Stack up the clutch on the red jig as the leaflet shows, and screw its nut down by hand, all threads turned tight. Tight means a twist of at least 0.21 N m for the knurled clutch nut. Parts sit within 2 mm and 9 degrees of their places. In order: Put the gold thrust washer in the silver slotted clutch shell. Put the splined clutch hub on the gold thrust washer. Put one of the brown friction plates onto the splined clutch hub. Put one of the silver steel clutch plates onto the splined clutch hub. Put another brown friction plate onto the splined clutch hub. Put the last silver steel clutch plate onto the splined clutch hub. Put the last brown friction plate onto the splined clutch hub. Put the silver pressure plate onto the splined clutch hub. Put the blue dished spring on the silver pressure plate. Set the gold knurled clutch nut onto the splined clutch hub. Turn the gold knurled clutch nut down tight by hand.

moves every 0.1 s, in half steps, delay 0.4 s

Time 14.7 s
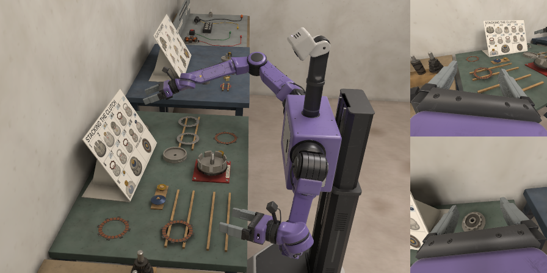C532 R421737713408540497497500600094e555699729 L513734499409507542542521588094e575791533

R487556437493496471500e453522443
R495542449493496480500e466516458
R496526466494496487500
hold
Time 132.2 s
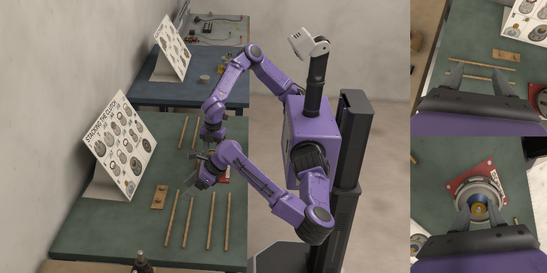C532 R503754615500600500596500471040e541673685 L479736535436577505508500600064e573719478

R500500500500354500500
R500500500500354500500
R500500500500354500500
R500500500500354500500
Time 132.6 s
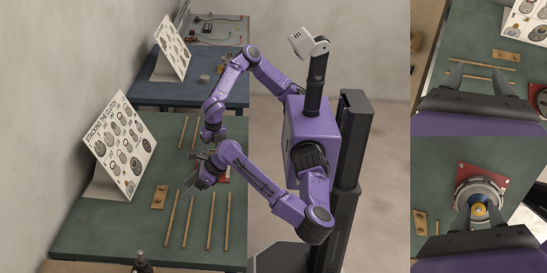C532 R503754615500600500587500549040e539675687 L479736535436577505508500600064e574719478

R500500500500354500500
R500500500500354500500e498506504
R500500500500354500500
R500498500500354500500
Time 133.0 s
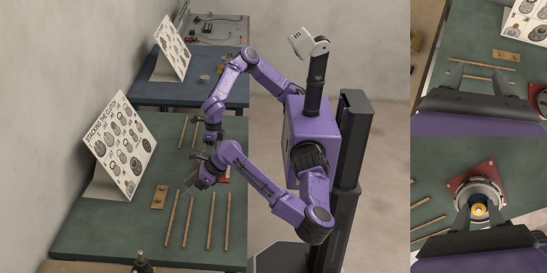C532 R503754615500600500523500597040e538678688 L479736535436577505508500600064e574719478

R500498500500354500500
R500500500500354500500
R501500501500354500500
R501500501499354499500
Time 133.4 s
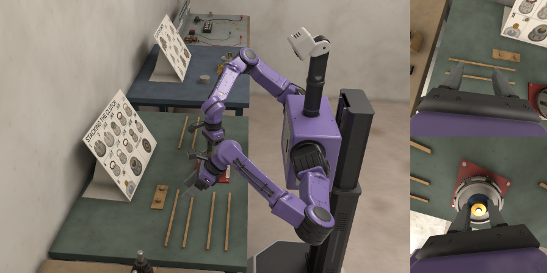C532 R503754615500600500444500583040e537679689 L479736535436577505508500600064e573719478

R500500500499354499500
R500500500500354500500
R500500500500354500500
R500500500500354500500e500500500
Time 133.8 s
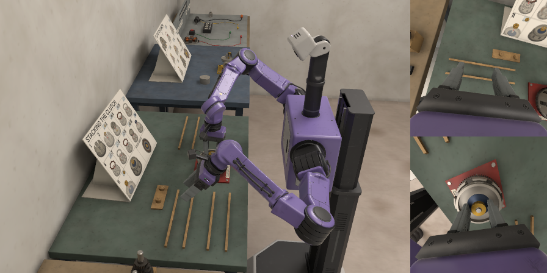C532 R503754615500600500401500515040e536681689 L479736535436577505508500600064e573719478

R500500500500354500500
R500500500500354500500
R500500500500368500460
R500500500500444500500
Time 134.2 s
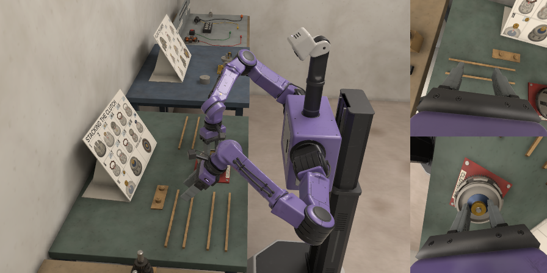C532 R503754615500600500422500438040e535682690 L479736535436577505508500600064e573719478

R500500500500532500500
R500500500500600500500
R500500500500632500500
R500500500500640500500
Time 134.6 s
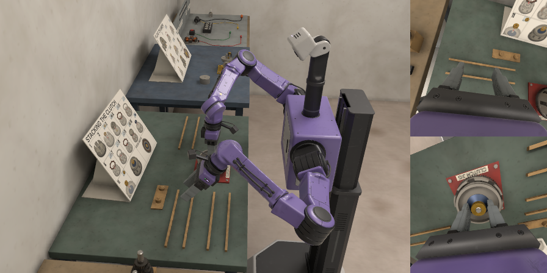C532 R503754615500600500491500400031e535682691 L479736535436577505508500600064e573719478

R500500500500642500500e503490495
R499500501500642500500
R500500500500642500500
R501500501500642500500
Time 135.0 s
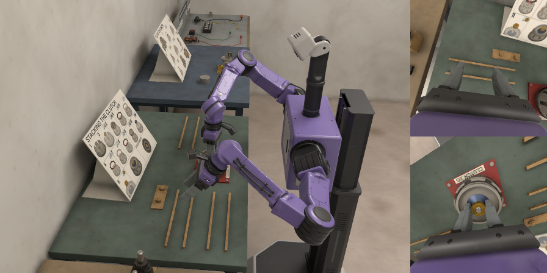C532 R503754615500600500460500408031e535682691 L479736535436577505508500600064e573719478

R501500501500642500500
R501500501500642500500
R501500501500642500500
R501500501500644500500e507490493
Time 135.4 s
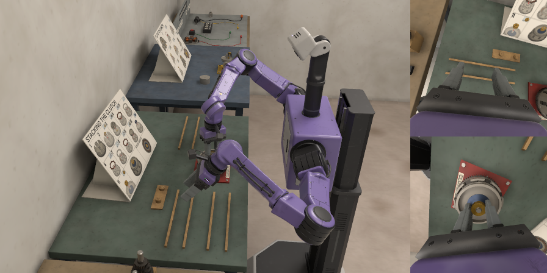C532 R503754615500600500406500465031e536681690 L479736535436577505508500600064e574719478

R501500501500644500500
R501500501500642500500
R501500501500642500500
R501500501500642500500
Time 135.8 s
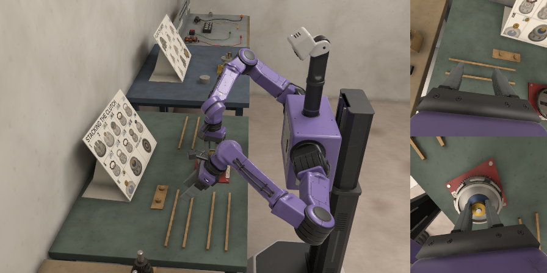C532 R502754615500600500410500543031e536680690 L479736535436577505508500600064e574719478

R501500501500642500500
R501500501500642500500e506486492
R501500501500642500500
R503500500500642500500
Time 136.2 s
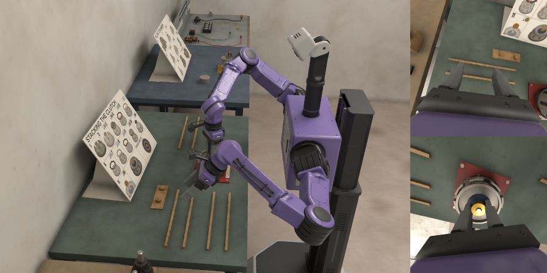C532 R502754615500600500468500595031e537679689 L479736535436577505508500600064e573719478

R501500499500642500500
R501500499500644500500
R501500499500640500500
R501500499500622500500e512484489
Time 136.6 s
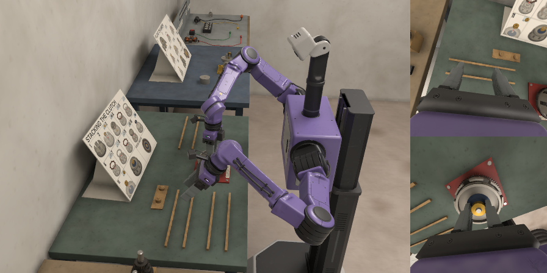C532 R502754615500600500546500589031e538677688 L479736535436577505508500600064e573719478

R500500500500598500500
R500500500500572500500
R501500501500550500500
R501500501500528500500
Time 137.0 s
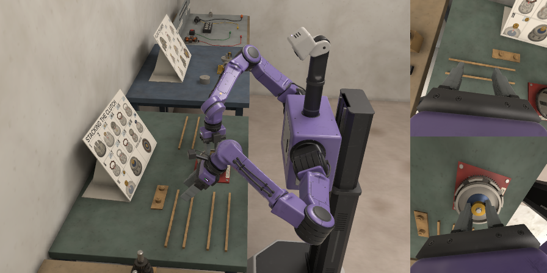C532 R503754615500600500596500528031e539675687 L479736535436577505508500600064e573719478

hold
hold
hold
hold
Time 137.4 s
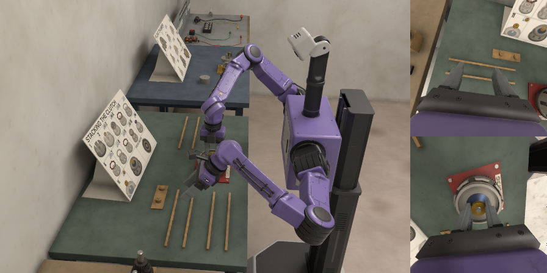C532 R503754615500600500598500479031e541673685 L479736535436577505508500600064e573719478

R501500501500512500500
R501500501500522500500
R501500501500538500500
R501500501500548500500
R501500501500550500500
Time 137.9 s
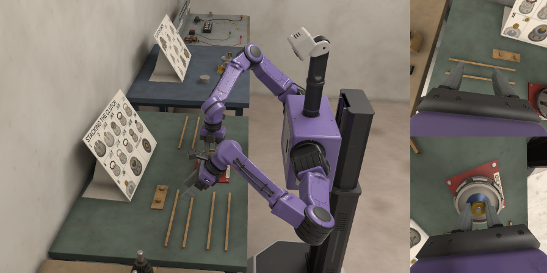C532 R503754615500600500597500476030e541673685 L479736535436577505508500600064e573719478

R501500501500542500500
R501500501500528500500
hold
hold
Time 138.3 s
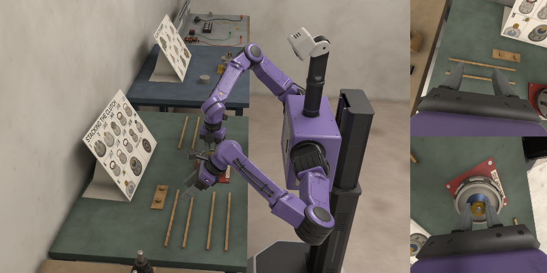C532 R503754615500600500592500461030e541673685 L479736535436577505508500600064e573719478

hold
hold
R500500500500468500510
R500500500500434500500
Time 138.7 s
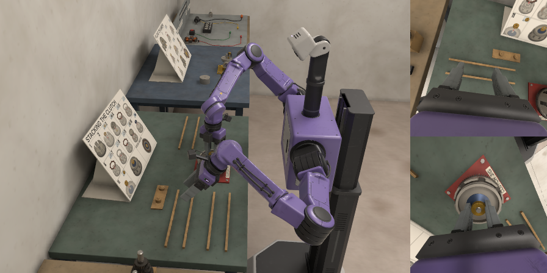C532 R503754615500600500584500445030e541672684 L479736535436577505508500600064e573719478

R500500500500404500500
R500498500500394500500
R500498500500392500500
R500500500500402500460
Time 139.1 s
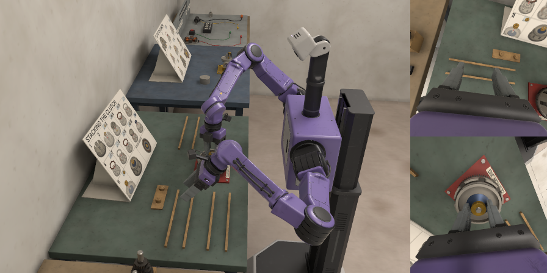C532 R503754615500600500587500451041e541672684 L479736535436577505508500600064e573719478

R500500500500458500500
R500500500500522500500
R500500500500564500500
R500500500500576500500e508486491
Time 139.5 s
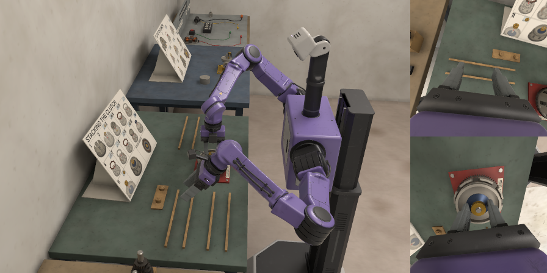C532 R503754615500600500600500508040e540674686 L479736535436577505508500600064e573719478

R500500500500564500500
R501500501500548500500
hold
R501500501500516500500
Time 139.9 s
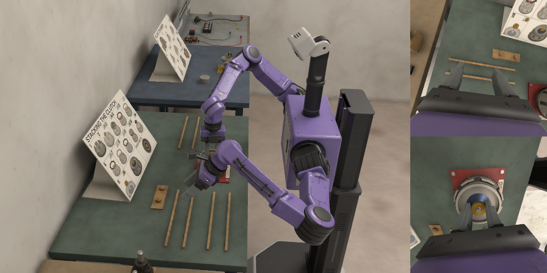C532 R503754615500600500600500496031e540674686 L479736535436577505508500600064e573719478

hold
hold
hold
R500500500500502500519
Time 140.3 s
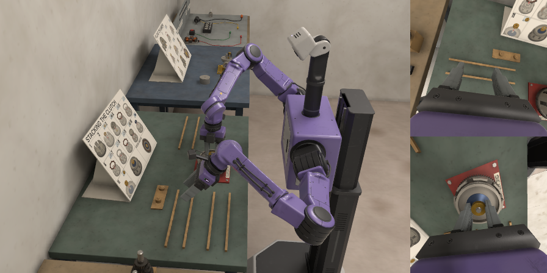C532 R503754615500600500597500476031e541673685 L479736535436577505508500600064e574719478

hold
hold
hold
R500496500
R500476500500498500500
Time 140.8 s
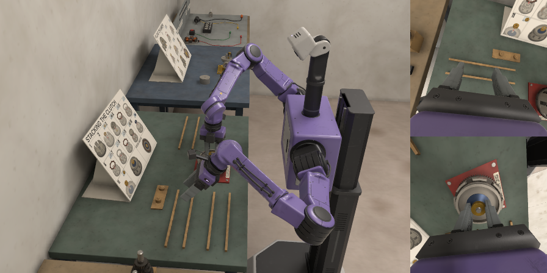C532 R503754615500600500597500475034e541673685 L479736535436577505508500600064e574719478

R501452504500496500500
R501424523500484500500
R504410547500472500500
R508414578500462500500
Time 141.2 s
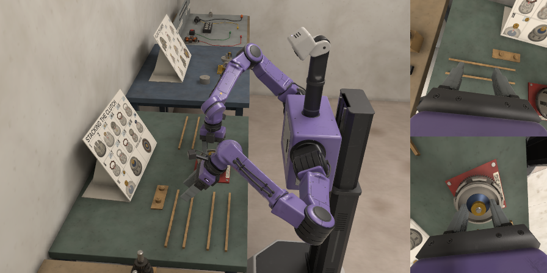C532 R503754615500600500597500474050e541673685 L479736535436577505508500600064e574719478

R509430601500460500500
R510450608501462499500
R509468604501464499500
R508480584501472499500
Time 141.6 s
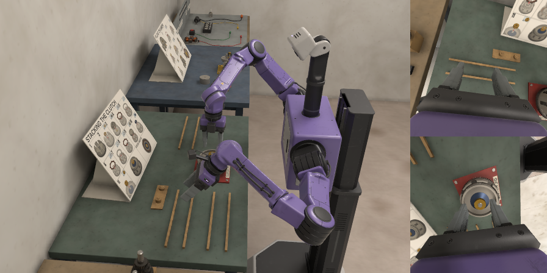C532 R503742619500600500599500484050e544670688 L479736534436577505508500600064e574719478

R505490563501478499500
R505494539
hold
hold
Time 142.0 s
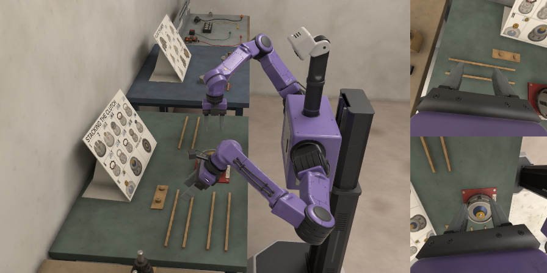C532 R504734636500600499600500505050e553668702 L479736535436577505508500600064e574719478

hold
hold
hold
hold
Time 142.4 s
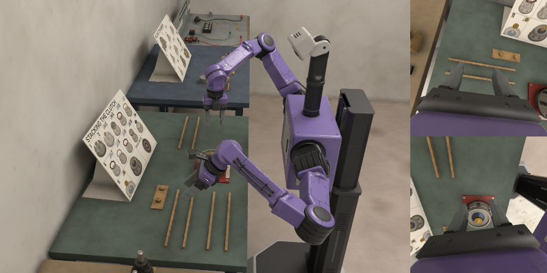C532 R505732642500600500599500512050e556669708 L479736535436577505508500600064e574719478

hold
hold
hold
hold
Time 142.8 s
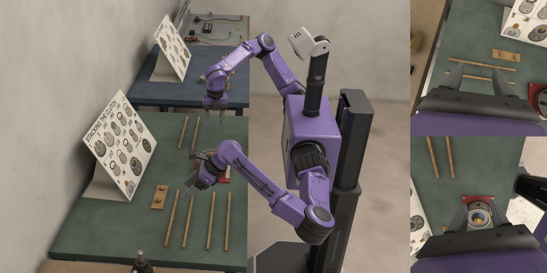C532 R505732642500600500599500512050e557669708 L479736535436577505508500600064e574719478

hold
hold
hold
hold
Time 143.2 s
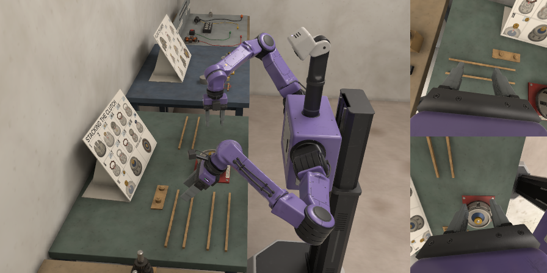C532 R505732642500600500599500512050e557669708 L479736535436577505508500600064e574719478

done
